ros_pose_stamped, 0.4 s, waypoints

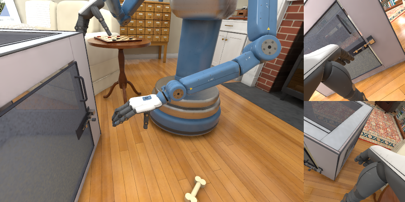R 478 -456 677, 7 28 -96, 55 -81 -20, 136, tips 21 -16 175, 30 149 177, 6 149 178, -18 150 173, -40 147 146. L 654 -96 312, 24 -29 -93, -59 71 -38, 136, tips 21 16 175, 30 -149 177, 6 -149 178, -18 -150 173, -40 -147 146. Camera 1138 261 785, -77 -39 -50, -47 88 4
right_pose: {position: {x: 0.4781, y: -0.4561, z: 0.6768}, orientation: {x: -0.949, y: -0.280, z: -0.073, w: 0.126}}
right_gripper: {position: 0.1363}
right_thumb: {thumb_x: 0.0213, thumb_y: -0.0156, thumb_z: 0.1752}
right_index: {index_x: 0.0299, index_y: 0.1486, index_z: 0.1769}
right_middle: {middle_x: 0.0056, middle_y: 0.1492, middle_z: 0.1779}
right_ring: {ring_x: -0.0178, ring_y: 0.1497, ring_z: 0.1727}
right_little: {little_x: -0.0399, little_y: 0.1470, little_z: 0.1459}
left_pose: {position: {x: 0.6539, y: -0.0959, z: 0.3120}, orientation: {x: -0.333, y: 0.923, z: -0.179, w: 0.068}}
left_gripper: {position: 0.1363}
left_thumb: {thumb_x: 0.0213, thumb_y: 0.0157, thumb_z: 0.1752}
left_index: {index_x: 0.0299, index_y: -0.1488, index_z: 0.1769}
left_middle: {middle_x: 0.0056, middle_y: -0.1492, middle_z: 0.1779}
left_ring: {ring_x: -0.0178, ring_y: -0.1499, ring_z: 0.1726}
left_little: {little_x: -0.0399, little_y: -0.1471, little_z: 0.1458}

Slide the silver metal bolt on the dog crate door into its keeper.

finished: true
